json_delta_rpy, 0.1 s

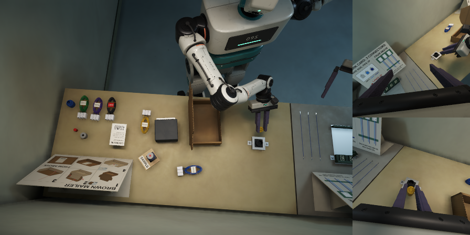R 466 61 100, 72 -5 -69, -7 -100 0, 27. L 461 342 319, 65 -41 -64, -69 -68 -26, 128. Base. Camera 601 -433 1256, -25 7 -96, 25 97 1

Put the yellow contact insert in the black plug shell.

{"right": {"position": {"x": -0.1, "y": 0.4, "z": -0.8}, "grip": 0.00}}
